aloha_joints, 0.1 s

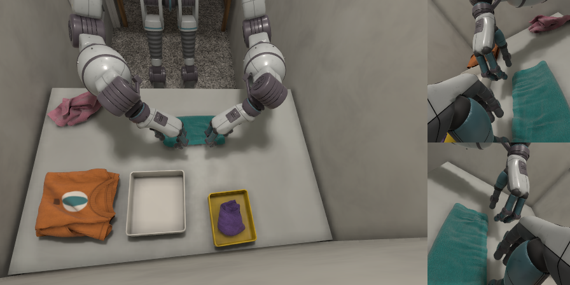R joints 37 15 -21 93 50 -82 -42, 679 -49 75, 4 3 -100, 37 93 4, 38, tips 21 29 153, 30 87 155, 6 86 154. L joints 36 18 -14 93 53 -85 -48, 683 129 78, 4 -3 -100, -38 92 -4, 38, tips 21 -29 153, 30 -86 155, 6 -87 154. Torso joints 549. Base. Camera 1035 -42 822, -40 18 -90, 14 98 13
[0.624, 0.315, -0.249, 1.621, 0.932, -1.485, -0.835, 0.32, 0.021, -0.029, 0.153, 0.030, -0.086, 0.155, 0.006, -0.087, 0.154, 0.649, 0.262, -0.371, 1.629, 0.871, -1.430, -0.732, 0.32, 0.021, 0.029, 0.153, 0.030, 0.087, 0.155, 0.006, 0.086, 0.154, 0.549, 0.000, 0.000, 0.000]

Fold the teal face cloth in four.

[0.666, 0.319, -0.275, 1.549, 1.013, -1.528, -0.950, 0.32, 0.021, -0.029, 0.153, 0.030, -0.087, 0.154, 0.006, -0.087, 0.154, 0.690, 0.265, -0.395, 1.558, 0.955, -1.467, -0.851, 0.31, 0.021, 0.029, 0.153, 0.030, 0.087, 0.155, 0.006, 0.087, 0.154, 0.549, 0.000, 0.000, 0.000]
